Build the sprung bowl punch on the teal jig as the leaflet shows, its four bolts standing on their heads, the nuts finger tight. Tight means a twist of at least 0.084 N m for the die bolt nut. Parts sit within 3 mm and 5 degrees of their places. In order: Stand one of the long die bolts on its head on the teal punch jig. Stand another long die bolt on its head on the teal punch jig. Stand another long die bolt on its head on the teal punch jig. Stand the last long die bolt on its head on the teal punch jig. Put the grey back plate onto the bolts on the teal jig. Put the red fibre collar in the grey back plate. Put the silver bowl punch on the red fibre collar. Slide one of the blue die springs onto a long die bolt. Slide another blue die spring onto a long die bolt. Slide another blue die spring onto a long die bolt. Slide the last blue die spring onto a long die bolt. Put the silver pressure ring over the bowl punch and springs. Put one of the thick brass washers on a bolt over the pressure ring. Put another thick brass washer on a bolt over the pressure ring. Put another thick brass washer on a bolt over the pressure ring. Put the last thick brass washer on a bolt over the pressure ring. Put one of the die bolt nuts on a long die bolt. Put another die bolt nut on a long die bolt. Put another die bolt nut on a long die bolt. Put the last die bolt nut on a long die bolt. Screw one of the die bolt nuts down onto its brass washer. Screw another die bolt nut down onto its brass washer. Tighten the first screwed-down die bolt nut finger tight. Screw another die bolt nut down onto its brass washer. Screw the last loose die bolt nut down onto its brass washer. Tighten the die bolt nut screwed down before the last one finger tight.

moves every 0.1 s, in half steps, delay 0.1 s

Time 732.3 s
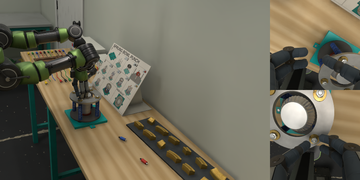C526 R448654543500600500565500424016t500483645i512516647m488516646e392602474 L445653589500600500580500440024t500521629i512480631m488481630e351599566

R498474498
R498482498
hold
hold
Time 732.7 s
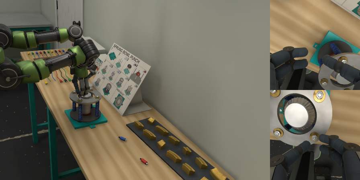C526 R448650543500600500565500424016t500483645i512516647m488516646e392602475 L445653589500600500580500440024t500521629i512480631m488481630e351599566

hold
Rt500500501m500501501
Rt500492503i500508502m500509503
Rt500473506i500522504m500524505
Rt500459503i500541503m500545502
Rt500458499i500546499m500548498
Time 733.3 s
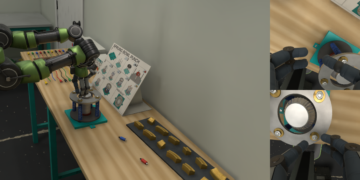C526 R448650543500600500565500424047t500467650i512529650m488530651e392602475 L445653589500600500580500440024t500521629i512480631m488481630e351599566

Rt500466494i500531497m500534495
Rt500480495i500520495m500518495
Ri500511497
Ri500507498
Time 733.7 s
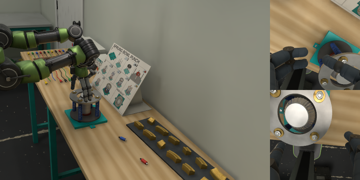C526 R448650543500600500565500424126t500427646i512569648m488572647e392602475 L445653589500600500580500440024t500521629i512480631m488481630e351599566

R500500498t500504500i500497499m500497500 L496498501
R504512501500506500500t500512500i500489500m500488500 L492498512
R509524505500512500500t500512500i500489500m500488500 L484498523
R507536505500512500500t500511499i500489499m500489499 L481498530
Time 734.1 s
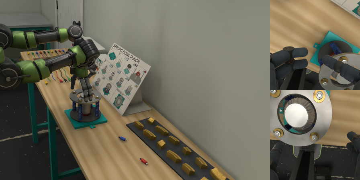C526 R448652543500600500564500423115t500433646i512565647m488565647e392602475 L445653590500600500580500440024t500521629i512480631m488481630e351599567

R503540504t500511499i500490499m500489499 L480498528
R500528500t500511500i500489500m500489500 L487498518
Rt500512500i500488500m500488500
R498504498t500513497i500488497m500487496
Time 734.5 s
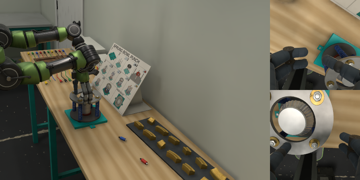C526 R449657544500600499561500421088t500447645i512552647m488552646e392602475 L442653595500600500580500440024t500521629i512480631m488481630e350599568

R498500498t500512493i500488493m500488492
Rt500513486i500487486m500487485
Rt500512487i500488487m500489488
Rt500511491i500489491m500489492
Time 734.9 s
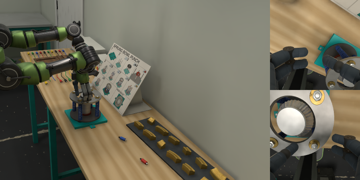C526 R449658543500600500561500421054t500463636i512535637m488534635e392602475 L442653595500600500580500440024t500521629i512480631m488481630e350599568

Rt500511496i500490496m500490497
Rt500509499i500494499m500494499
Ri500495500m500495500
R498498498t500504500i500495500m500495500
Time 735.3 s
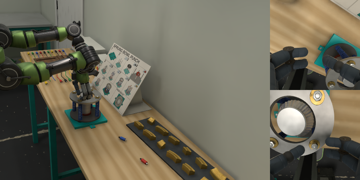C526 R449658544500600500561500421032t500476630i512525631m488524631e392602475 L442653595500600500580500440024t500521629i512480631m488481630e350599568

Rt500502499i500498500m500498500
Rt500501500i500497500m500498500
Rt500502499i500499499
Rt500500501i500499500
R498498500500496500500t500500501i500499500
R498500500500488500500t500499500
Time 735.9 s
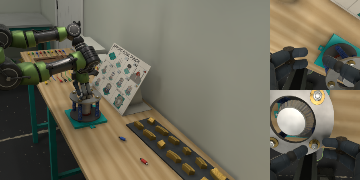C526 R449658543500600500561500421025t500479630i512521630m488521631e392602475 L442653595500600500580500440024t500521629i512480631m488481630e350599568

R498500500500476500500
R496502501500464500500
R496502501500454500500
R496504501500448500500t500501500
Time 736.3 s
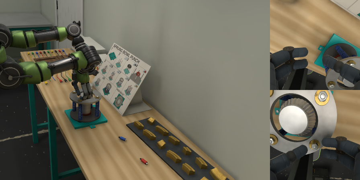C526 R449658544500600500572500430025t500478629i512520630m488520631e395601477 L442653595500600500580500440024t500521629i512480631m488481630e350599568

R496504501500448500500
R496504501500452500500
R496506501500464500500
R498512498500478500500
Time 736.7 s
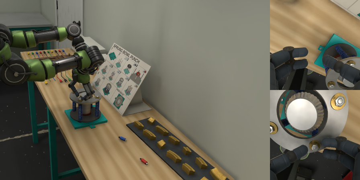C526 R448659544500600500589500455024t500479629i512520630m488520631e398599480 L442653595500600500580500440024t500521629i512480631m488481630e350599568

R498514498500488500500
hold
hold
hold
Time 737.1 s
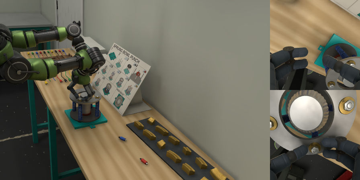C526 R448661544500600500592500462024t500479629i512520630m488520631e399598481 L442653595500600500580500440024t500521629i512480631m488481630e350599568

hold
Rt500505500i500495500m500495500
hold
Rt500505500i500495500m500495500
Rt500505500i500495500m500495500
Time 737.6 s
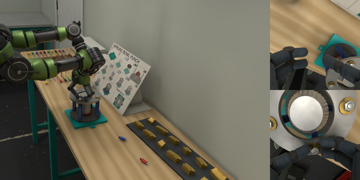C526 R448661544500600500592500462015t500484629i512515630m488516631e399598481 L442653595500600500580500440024t500521629i512480631m488481630e350599568

Rt500505500i500495500m500495500
Rt500505500i500495500m500495500
Rt500499500i500495500m500500499
Ri500495500m500500499
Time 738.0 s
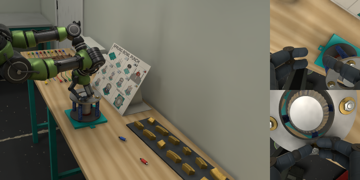C526 R448661544500600500592500462008t500487630i512510631m488513631e399598481 L442653595500600500580500440024t500521629i512480631m488481630e350599568

Ri500495500
Rt500501499i500500499
Rt500508495i500497497m500494497
Rt500514491i500493495m500490495
Rt500511493i500494496
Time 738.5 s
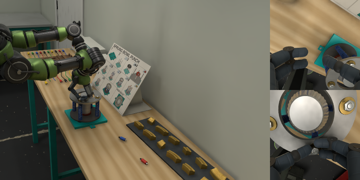C526 R448661544500600500592500462004t500488628i512506629m488513630e399598481 L442653595500600500580500440024t500521629i512480631m488481630e350599568

Rt500506497i500496498
Rt500507497m500490495
Ri500498500m500489495
Rt500508496i500497499m500488494
Rt500510494i500496498m500487492
Rt500511493i500495497m500485491
Rt500513492i500495497m500484490
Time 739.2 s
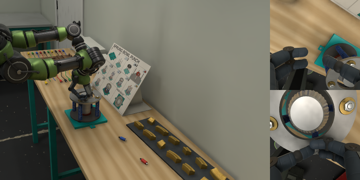C526 R448661544500600500592500462000t500491627i512500626m488513631e399598481 L442653595500600500580500440024t500521629i512480631m488481630e350599568

R499500496500506500500
R501500496500540500500i500495497m500483490
R503500493500576500500t500513492m500482489
R503500491500604500500
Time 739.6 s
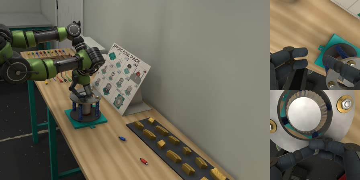C526 R449661544500600499584499445000t500491627i512499626m488513631e397600479 L442653595500600500580500440024t500521629i512480631m488481630e350599568

R501500492502616500500
R500502490502620500500
R498500490502620500500
R498500490502620500500
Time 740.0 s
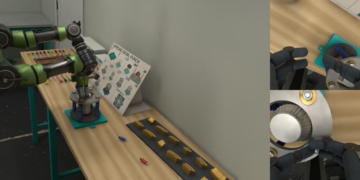C526 R449661543500600499530499405000t500491627i512498626m488513631e388604471 L442653595500600500580500440024t500521629i512480631m488481630e350599568

R496500490500618500500
R494500491500618500500
R493500493502612498500
R493500495502580498500
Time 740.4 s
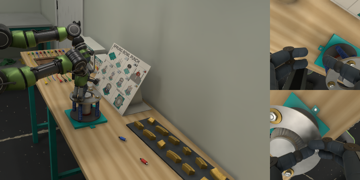C526 R449661542499600499463499407000t500491627i512498626m488512631e380606467 L442653595500600500580500440024t500521629i512480631m488481630e350599568

R493500497502544498500
Rt500513493m500482488
hold
hold
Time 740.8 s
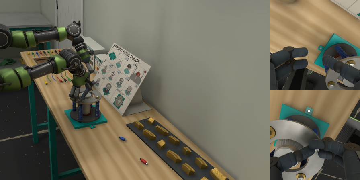C526 R449661542500600500446500416000t500491627i512499627m488512631e378607466 L442653595500600500580500440024t500521629i512480631m488481630e350599568

hold
Rt500512494m500484490
Rt500505497i500498498m500493496
Rt500499500i500501500m500501500
R496502499t500498500i500502500m500502500
Rt500497500i500503500m500504500
Rt500496500i500504500m500504500
Rt500488501i500512501m500509500
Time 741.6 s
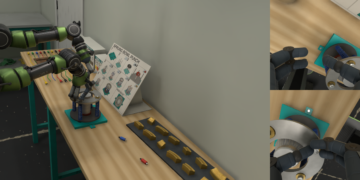C526 R449661542500600500446500416003t500489627i512502627m488515631e378607466 L442653595500600500580500440024t500521629i512480631m488481630e350599568

Rt500487502i500517503m500505500
Rt500488502
Rt500498501i500509502
hold
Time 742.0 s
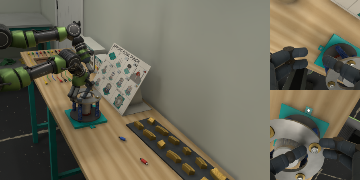C526 R449661542500600500446500416026t500476629i512517630m488520631e378607466 L442653595500600500580500440024t500521629i512480631m488481630e350599568

Rt500503500i500502501
hold
Ri500501501
hold
Ri500501500
hold
R498498498500496500500
R498498498500490500500
R498498500500480500500
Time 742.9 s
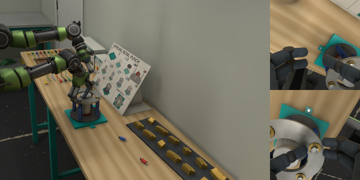C526 R449661542500600500447500415025t500479629i512520631m488520631e378607466 L442653595500600500580500440024t500521629i512480631m488481630e350599568

R498500500500468500500
R498500500500454500500
R498500500500442500500
R498498502500430500500
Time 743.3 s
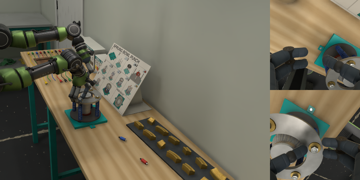C526 R449661542500600499465499406025t500479629i512520631m488520631e380606466 L442653595500600500580500440024t500521629i512480631m488481630e350599568

R498498502500416500500
R499498504502404500500
R499498504502394500500
R499498504502392502500
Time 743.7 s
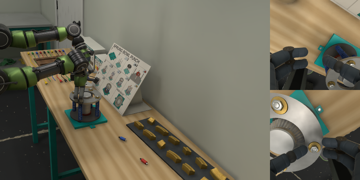C526 R448661543500600499514499401025t500479629i512520631m488520631e386605470 L442653595500600500580500440024t500521629i512480631m488481630e350599568

R499498504500394502500
R499498504500404502500
R499498504500414500500
R496498503500428500500
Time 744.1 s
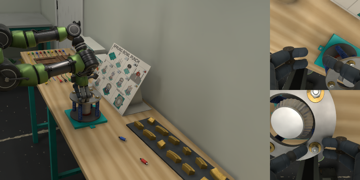C526 R449661544500600500568500427025t500479629i512520631m488520631e394601476 L442653595500600500580500440024t500521629i512480631m488481630e350599568

R496498501500440500500
R496498501500452500500
R498498500500466500500
R500498500500478500500
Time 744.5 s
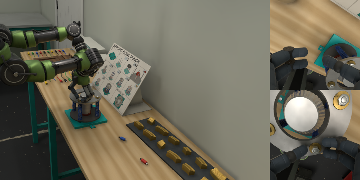C526 R448661544500600500589500455025t500479629i512520631m488520631e398599480 L442653595500600500580500440024t500521629i512480631m488481630e350599568

R500498500500488500500
hold
R498498498
hold
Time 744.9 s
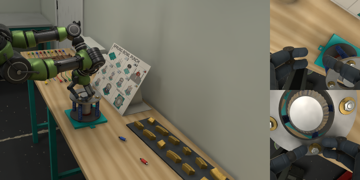C526 R448661544500600500592500462025t500479629i512520631m488520631e399598481 L442653595500600500580500440024t500521629i512480631m488481630e350599568

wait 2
Rt500502500i500498500m500497500
Rt500505500i500495500m500495500
Rm500495500
Rt500505500i500495500m500495500
Rt500505500i500495500m500495500
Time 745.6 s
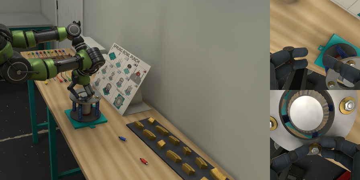C526 R448661544500600500592500462016t500483629i512516631m488516631e399598481 L442653595500600500580500440024t500521629i512480631m488481630e350599568

Rt500505500i500495500m500495500
Rt500505500i500495500m500495500
Rt500499500i500495500m500500499
Rt500499500i500495500m500500499
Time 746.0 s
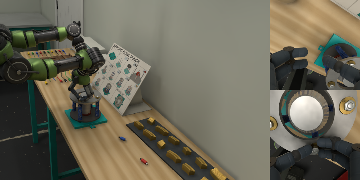C526 R448661544500600500592500462007t500487630i512510631m488512632e399598481 L442653595500600500580500440024t500521629i512480631m488481630e350599568

Ri500495500
Rt500503498i500499499m500497499
Rt500510494i500495496m500492496
Rt500516489i500491493m500487493
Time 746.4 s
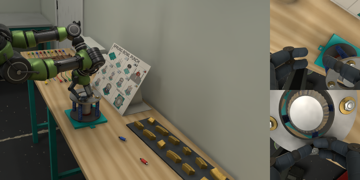C526 R448661544500600500592500462004t500488628i512506629m488512631e399598481 L442653595500600500580500440024t500521629i512480631m488481630e350599568

Rt500516488i500490493m500485491
Rt500514491m500484491
Rt500513492i500495497
hold
Rm500483490
Ri500495497
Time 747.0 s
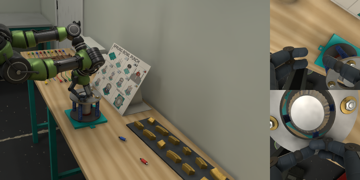C526 R448661544500600500592500461000t500492627i512499626m488512631e398598481 L442653595500600500580500440024t500521629i512480631m488481630e350599568

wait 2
R503498495500538500500
R505498495500578500500
R505498493500608500500
R503498491500618500500
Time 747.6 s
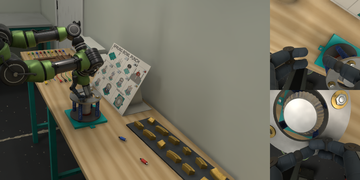C526 R449661544500600500574500433000t500492627i512499626m488512631e395601477 L442653595500600500580500440024t500521629i512480631m488481630e350599568

R502498489500620500500
R500498490500620500500t500513493m500482489
R498498490500620500500
R496500490500618498500
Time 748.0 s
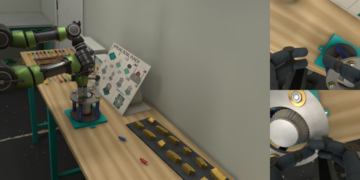C526 R449661543499600499513499401000t500491627i512499626m488512631e386605470 L442653595500600500580500440024t500521629i512480631m488481630e350599568

R496500489502618498500
R494500491502612498500i500495496m500481487
R495500493502580498500
R495500495502544500500
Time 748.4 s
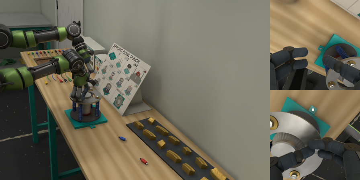C526 R449661542500600500452500412000t500491627i512499626m488511631e379607466 L442653595500600500580500440024t500521629i512480631m488481630e350599568

hold
R495500497500504500500
hold
hold
